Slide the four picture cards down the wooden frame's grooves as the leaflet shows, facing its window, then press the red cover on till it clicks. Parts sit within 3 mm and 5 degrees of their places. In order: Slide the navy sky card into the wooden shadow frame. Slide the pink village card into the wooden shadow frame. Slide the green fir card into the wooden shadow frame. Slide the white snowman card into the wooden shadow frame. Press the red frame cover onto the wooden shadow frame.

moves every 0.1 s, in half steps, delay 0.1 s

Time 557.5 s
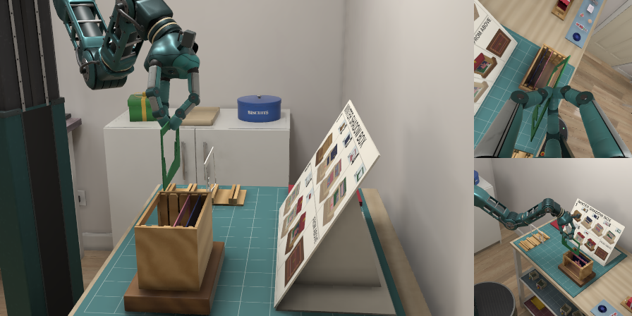C517 R470557478497587451401502510000t500492652i506503650m495503650e425539556

R502530455i469475465m528478471
R501526476i469475465m528478471
R503518491i469475465m528478471
Ri469475466m528478472
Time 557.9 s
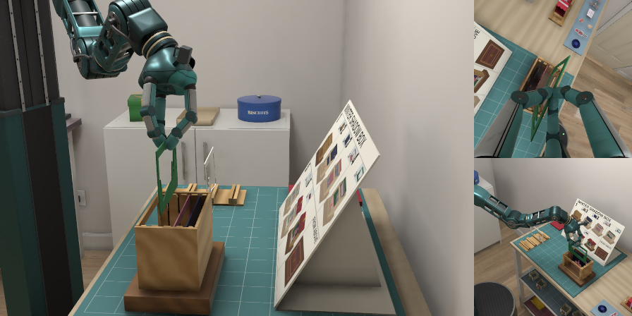C517 R470562469498587450401503510000t500492652i506503650m495503650e425536553

Ri469475466m528478472
Ri469475466m527478472
Ri469475465m527478472
Rt500537468i470475465m527478472
R501504501i470475466m527478472
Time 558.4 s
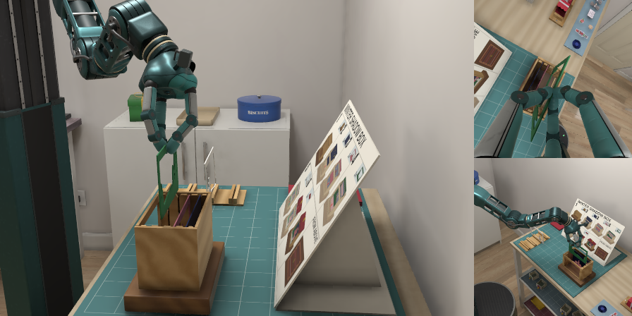C517 R471563469498587450400503509000t500492652i506503650m494503650e424536554

R501510501501502501500i470475466m527478473
R501516501i470475466m527478473
R500522500i470475466m526478473
R500534500i470475466m526478473
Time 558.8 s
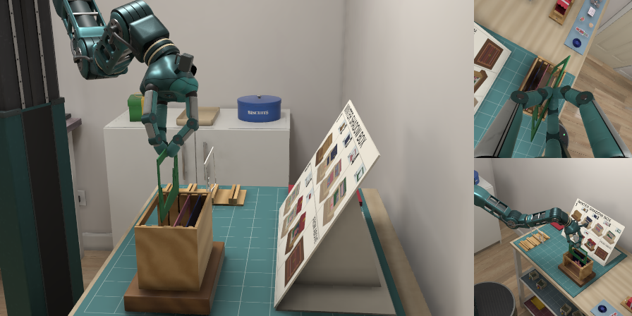C517 R471565469497587451401502510000t500492652i506503650m494503650e425537554

R500542500i470474466m526477473
R500552503i470474467m526477474
R501558501i470474467m526477474
R500562500i471474467m526477474
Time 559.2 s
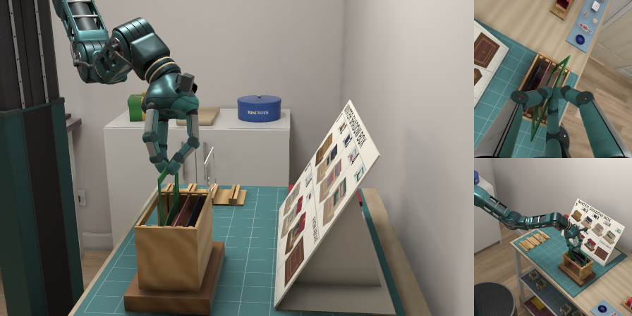C517 R471577469497587451401502510000t500492652i506503650m494503650e424539556

R500562500i471474467m525477474
R500552500i471474467m525477474
R500534500t501538467i471474467m525477474
R500520500i471474467m525477474
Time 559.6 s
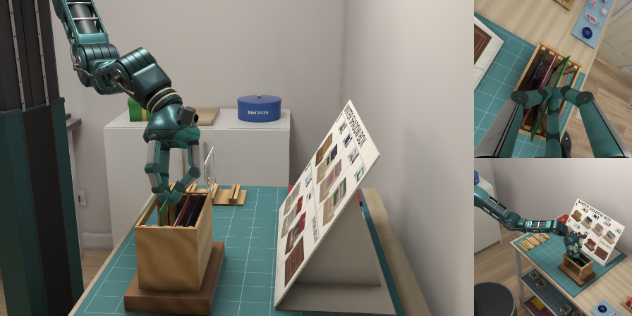C517 R471588469497587451401502510000t500492652i506503650m494503650e423541557

R500510500i471474467m525477475
Ri471474467m525477475
Ri471474467m524477475
Ri471474467m524477475
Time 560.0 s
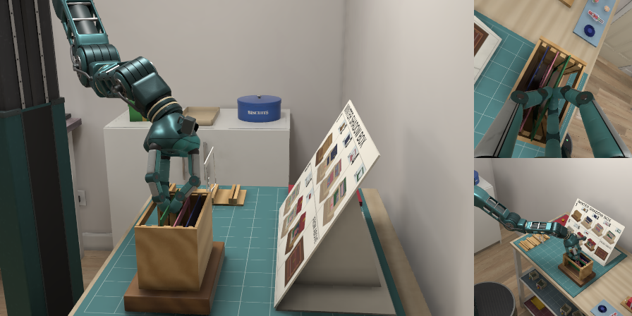C517 R471589469497587451401502510000t500492652i506503650m494503650e423541557

Ri472474467m524477475
Rt500531477i475481476m521485483
Rt500511494i492492494m507493495
R501498501t500499500i501500500m499500500
R500496500t500499500
R500496500t500499500i501501500m499501500
R501496501t500499499i502501499m499501499
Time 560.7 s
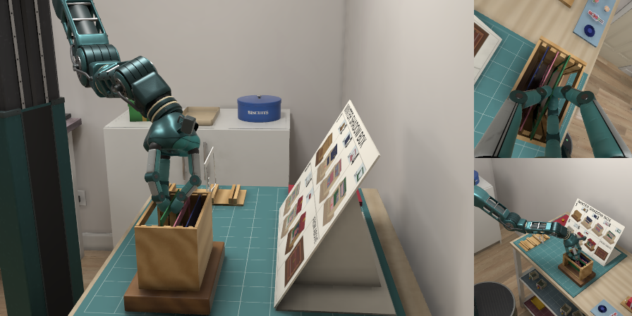C517 R471589469497587451401502510003t500488653i507504651m493504651e423541557

R501496501t500495499i505503500m495503500
R501494501t500488499i512507501m487507501
R500490500t500488500i513507502m484509502
R500484500t500493500i509505501m489506501
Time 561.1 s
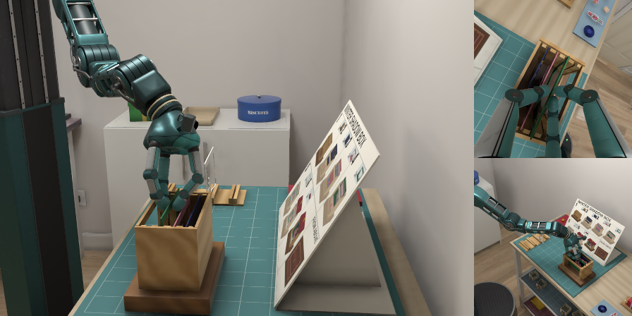C517 R471588469497587451401502510019t500480652i515508651m485509651e423541557

R500478500t500497501m496502501
R500468500
R500460503
R500456520m501499500
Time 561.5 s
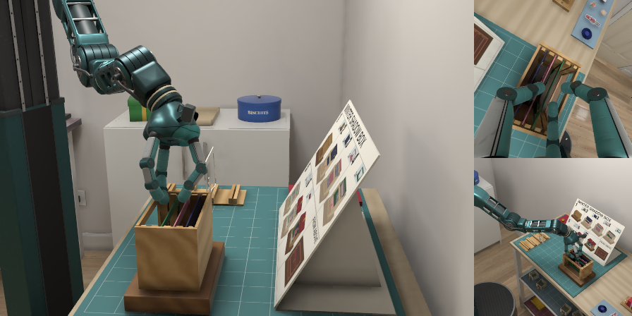C517 R471582469497587450401503510033t500475653i521512652m478513652e423540557

R504460542
R507472571
R509484595
R511496607500500503500
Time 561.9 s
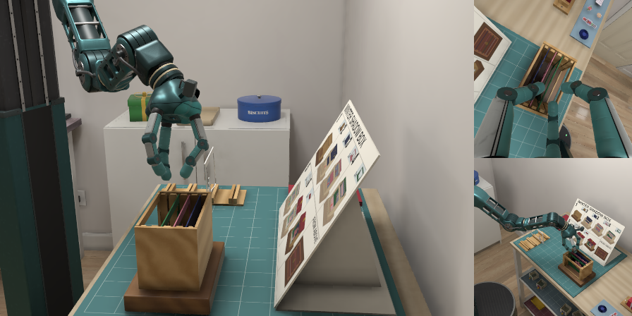C517 R472574483498587450401503510033t500475653i521512652m479512652e423549565

R510504609
R510510609
R511512607
R512514609501500501500
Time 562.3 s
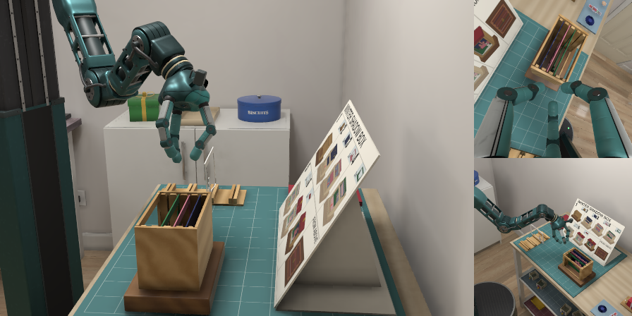C517 R474575504497587450401502510033t500475653i521512652m479512652e421559580

R512514609
R510514609500500503500
R511514607
R511516607
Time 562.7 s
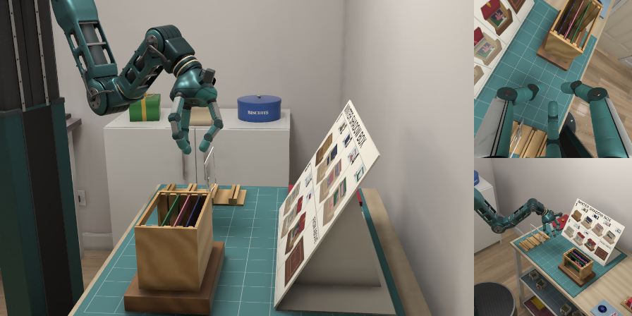C517 R477578527496586450400501510032t500475653i521512652m479512652e418566594

R511518607
R511518607501498501500
R511520604
R509528600
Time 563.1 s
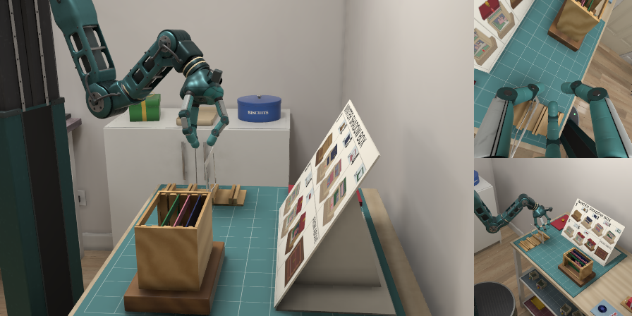C517 R480582551496586450400501509033t500475653i521512652m479512652e414569606

R509534592
R507538571
R505538547
R502530524
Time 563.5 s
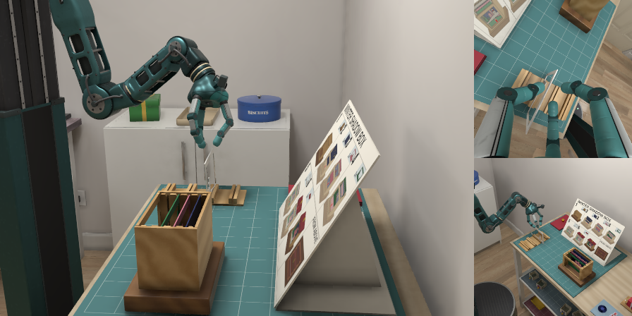C517 R481589569496587450400500509032t500475653i521512652m479512652e409571612

R500520511
hold
R500502500
hold
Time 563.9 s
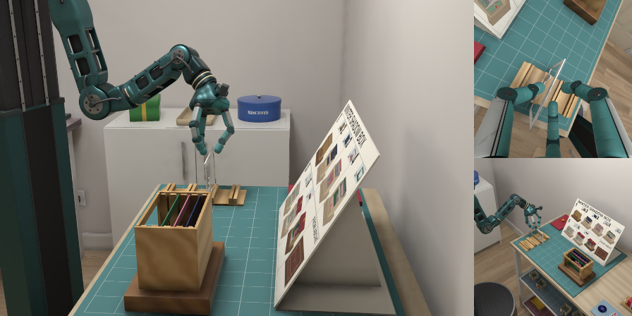C517 R482593571496587450400500509032t500475653i521512652m479512652e408571612

hold
R500510500t500506499i497498500m504498500
R500522500
R500526500499500501500t500505500i497498500m504498500
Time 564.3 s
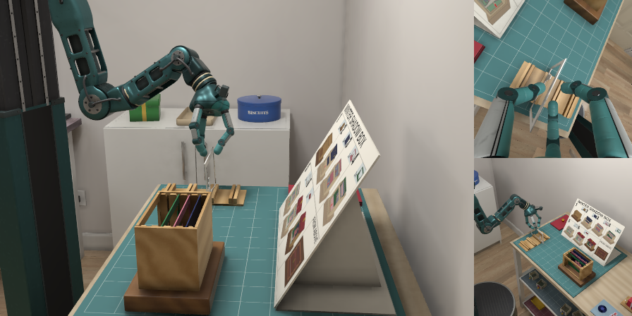C517 R482595571496587450400500509026t500480652i519511652m481511652e407572612

R500522500t500504500i496498500m504498500
R504512501500500500500t500504500m504498500
R507504501t500505500i496498500m504498500
R510498498t500504500i496498500m504498500
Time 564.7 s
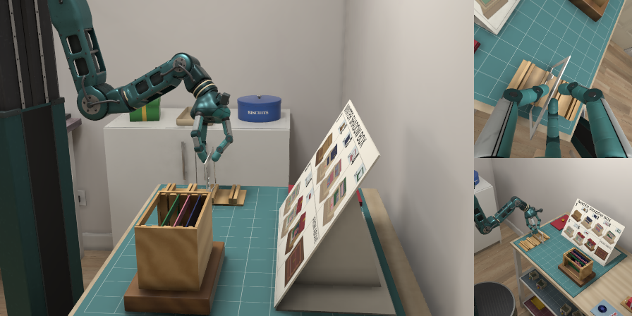C517 R482598571495586450400500509017t500485652i516509652m485508652e407572613

R510500498t500504500i496498500m504498500
Rt500504500i496498500m504498500
Rt500504500i496498500m504498500
Rt500504500i496498500m504498500
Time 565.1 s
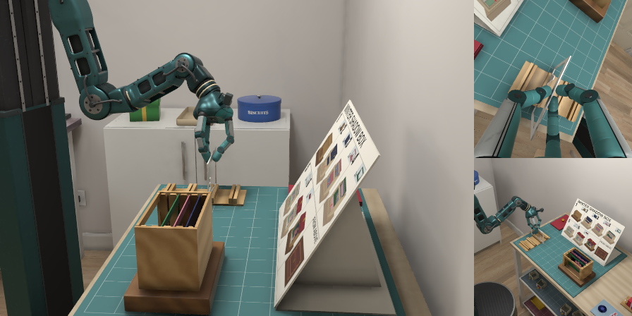C517 R484598571495587450400500509008t500489652i511507652m489506653e408571612

R500498500t500499500i496498500m501500500
R500494500i495497500
R500488500i495497499
R500480500t500510496i492495495m510494495
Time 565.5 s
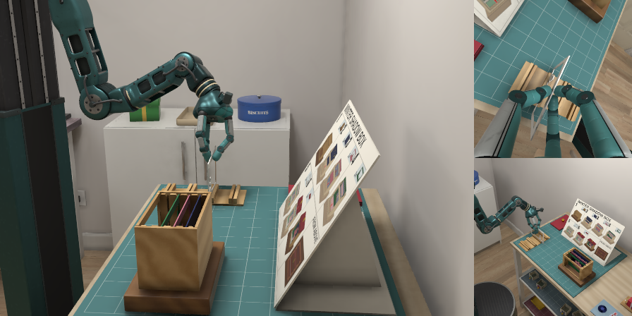C517 R484597571496587450400500509005t500488653i508504653m490506653e408571612

R500472500t500524486i477487481m526485480
R500466500t500534476i466480465m537479464
R500466500t500535472i464479460m537478460
R500472500t500534473i465479461m536479462
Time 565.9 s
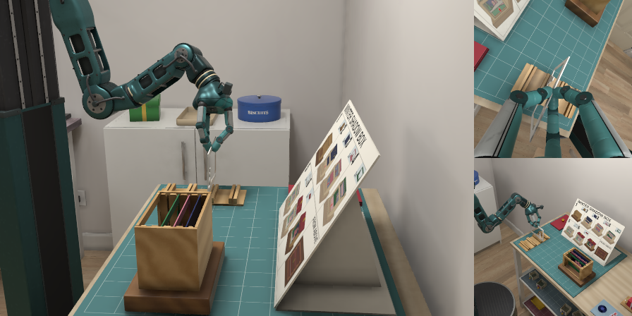C517 R484589571496587450400500509000t500491652i505503651m495503650e411571612

R500482500i464479460m535479463
R500492500t500533474m535479463
Rm535479463
hold
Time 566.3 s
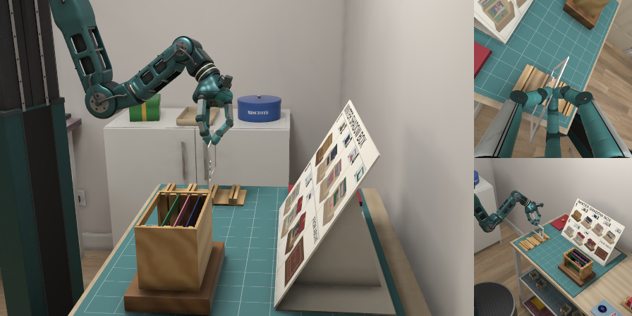C517 R484588571496587450400500509000t500491651i505503651m495503650e412570612

hold
R498482490
R495462479
R492448456
R490446435
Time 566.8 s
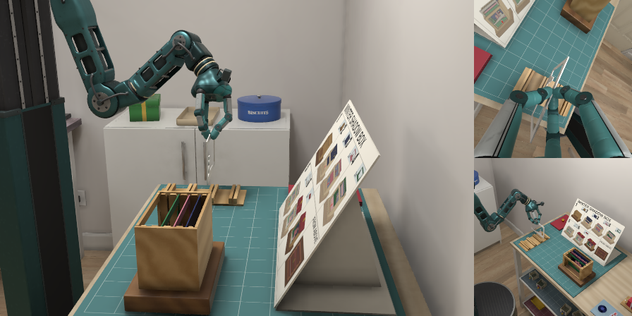C517 R483581566496587450400500509000t500491651i505503651m495503650e415569609

R487448418m535478463
R485452408497500500500m535478463
R485456403m534478463
R484460404497502500500m534478463
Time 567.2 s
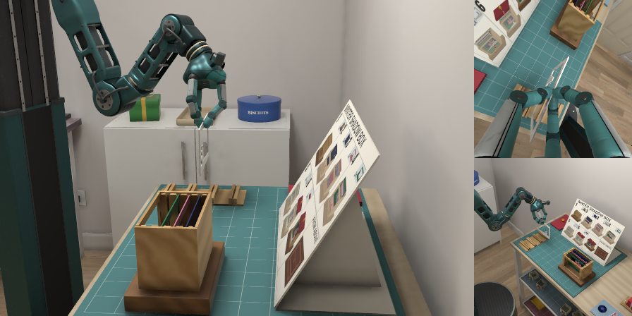C517 R479570547496586449400500509000t500491651i505503651m495503650e421566600

R482462403m534478463
R484466401497500500500m534478463
R484466401m534478463
R484468401m534478463
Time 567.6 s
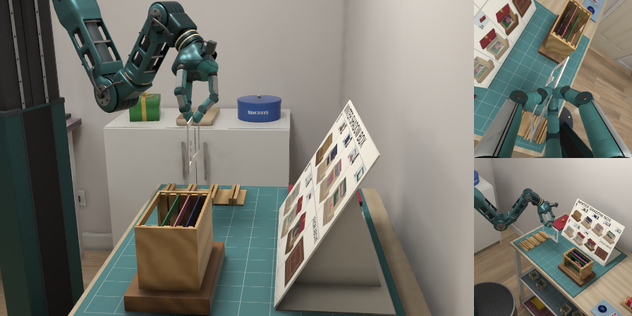C517 R476563525495585448400500509000t500491651i505503651m495503650e425560587

R482470400499502499500m534478463
R484474399t501534474m534478464
R484480399497500500500t501534474m534478464
R482486397t501534474m534478464
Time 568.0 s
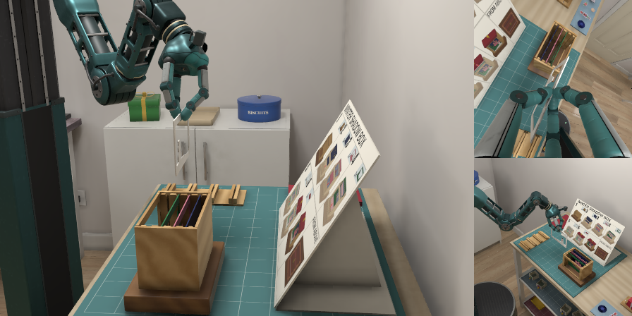C517 R471557500495585447401500510000t500491651i505503651m495503650e426553573

R482490397499500499500t501534474m534477464
R484496399t501534474m534477464
R484504401t501534474m534477464
R485512408t501534474m534477464
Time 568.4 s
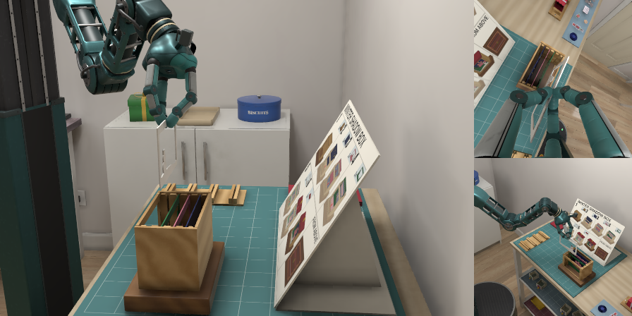C517 R467557478495585448401500511000t500491651i505503651m495503650e424543560

R490522430t501534474m534477464
R495528453t501534474m533477464
R497524477t501534474m533477464
R500518492499500499500t501534474m533477464
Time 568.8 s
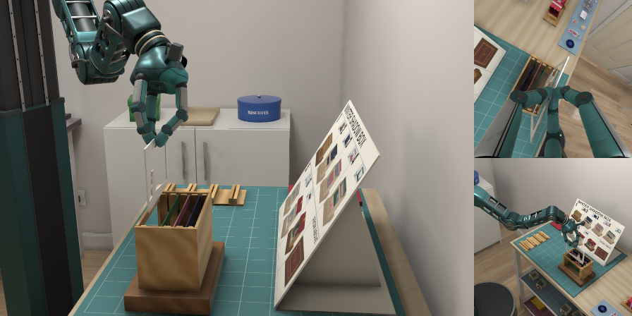C517 R466561469495585447401501510000t500491651i505503651m495503650e423539555

Rt501534474m533477464
R500502500t501534473m533477464
Rt501534473m533477464
Rt501534473m533476464
R500502500t501534473m533476464
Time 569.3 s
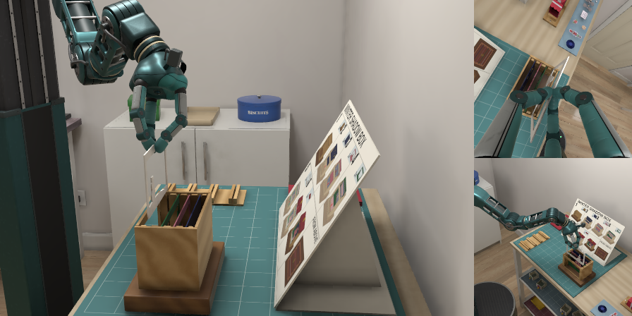C517 R466562469495585447401501511000t500491651i505503651m495503650e422539555

R500506500t501534473m533476464
R499510501t501534473m533476464
R499516501t501534473m533476464
R500524500t501534473m533476464
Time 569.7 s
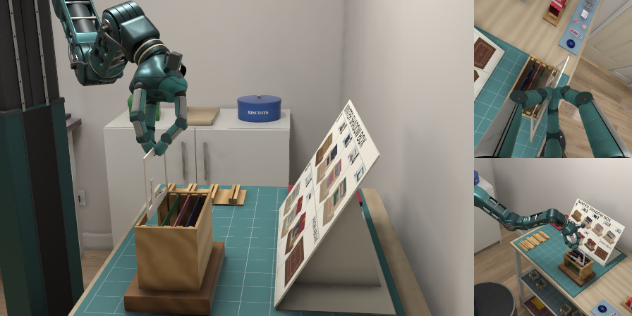C517 R465565469495585447401501511000t500491651i505503651m495503650e422540556

R500534500t502534473m533476464
R500540500t502534473m533476464
R501550501t502534473m533476464
R501556501t502534473m532476464
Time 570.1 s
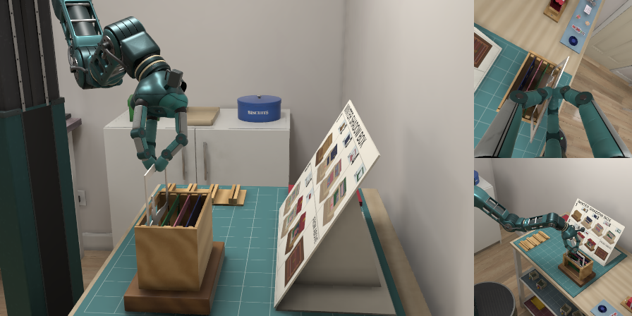C517 R465574469495585447401501511000t500491651i505503651m495503650e421543557

R500546500t502534473m532476464
R500532500t502534473m532476464
R500528500t502534473m532475464
R500528500t502534473m532475464
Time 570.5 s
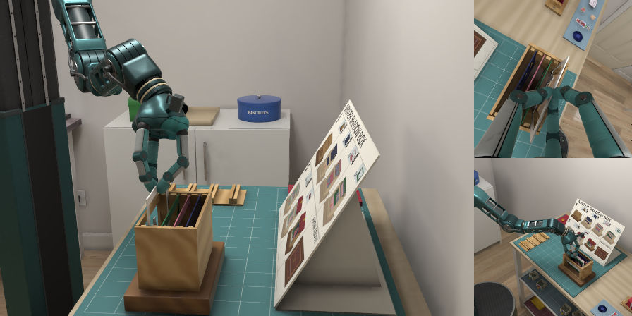C517 R466583469495585447401501511000t500491651i505503651m495503650e420544559

R500520500t502534473m532475464
R499510501t502534473m532475464
R500502500t502534473m532475464
Rt502534473m532475464
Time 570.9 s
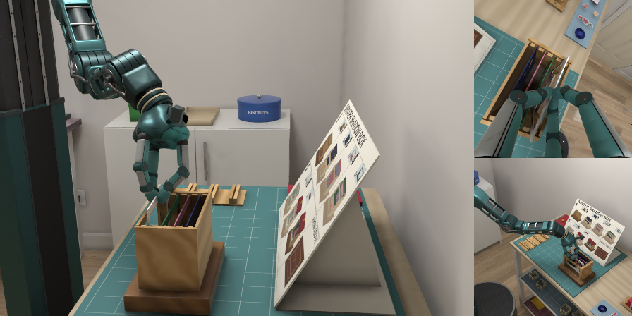C517 R466585469495585447401501511000t500491651i505503651m495503650e420545559

Rt502534473m532475464
Rt502534473m532475464
Rt502527481i470483472m526479475
Rt500510495i489493493m510492494
R500496500t500499500i501500500m499500500
Rt500499500
R500496500t500499499i501501499m499501499
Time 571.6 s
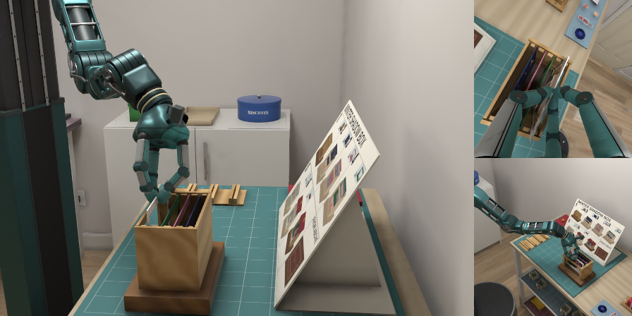C517 R466585469495585447401501511002t500488652i507504652m493504651e420545559

R500496500t500499499i501501499m499501499
R501496501t500495499i506503500m495503500
R501494501t500488500i511506501m487507501
R500492500t500483500i516509501m483510501
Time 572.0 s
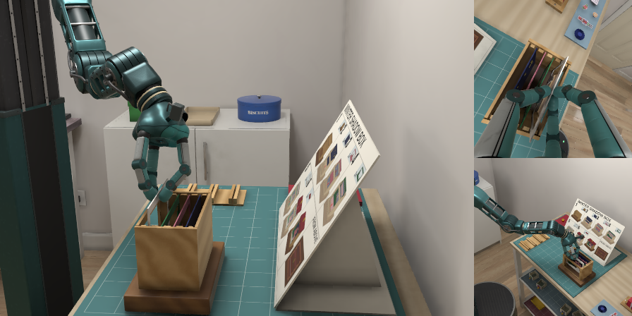C517 R466584469495585447401501511009t500485652i510506651m490506651e420545559

R500486500t500486500i515509501m485509501
R499478501t500492501
R499470501
R501462501
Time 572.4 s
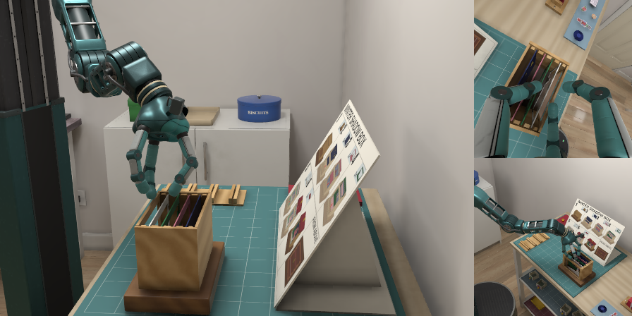C517 R466579469496585447401501510045t500469653i526515652m473515652e421544559

R510458512503498500500
R523458528503494500500m500500501
R542464549503488500500
R557474565504482501500
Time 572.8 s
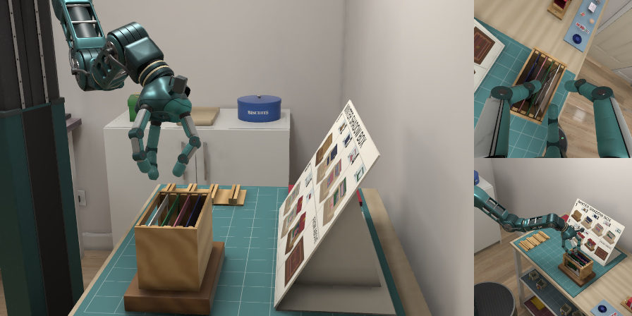C517 R471570475498585448400502506046t500468653i527516652m473516653e423544559

R564484575504480501500
R567492580503480500500
R567498580504480498500
R567500578506480500500
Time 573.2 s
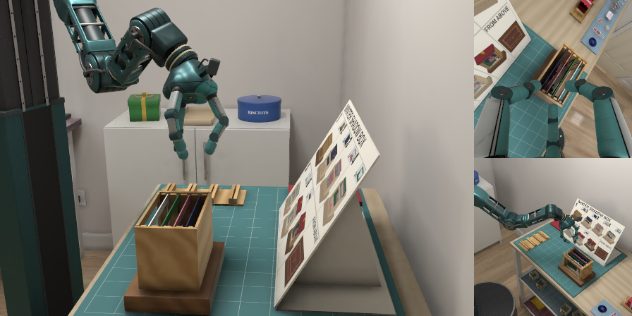C517 R484568490505586450400501492046t500468653i527516652m473516653e428546566

R568500579504480501500
R568500579504478501500
R568502579506478500500
R568502579506480500500
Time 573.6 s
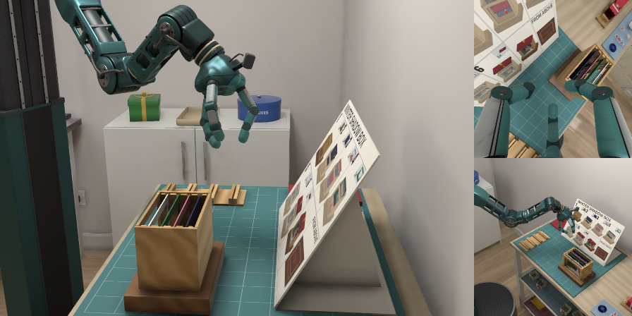C517 R501568509513588455403501475046t500468653i527516652m473516653e434547572

R568502579504480498500
R567502578504480498500
R567502578506480500500
R568502579506478500500
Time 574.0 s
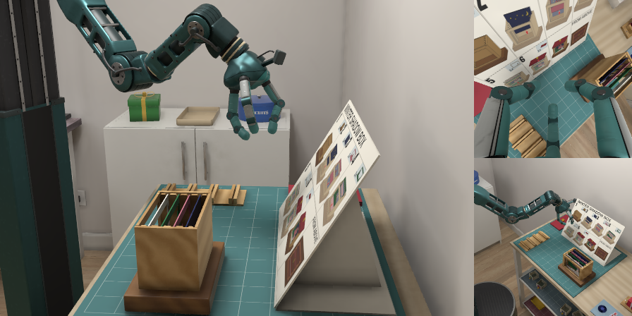C517 R516569526519590460408502461046t500468653i527516652m473516653e441546578

R567504580503478500500
R567504580503480500500
R568504579504480498500
R568504579506478500500
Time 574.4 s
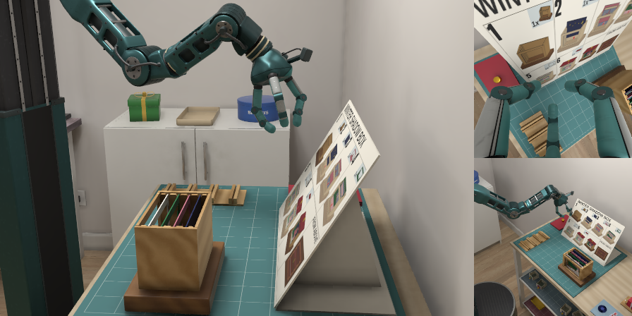C517 R529570541524591465414503449046t500468653i527516652m473516653e448543584

R567506578506478500500
R567510578504480498500
R564518575504480498500
R557522568504482498500
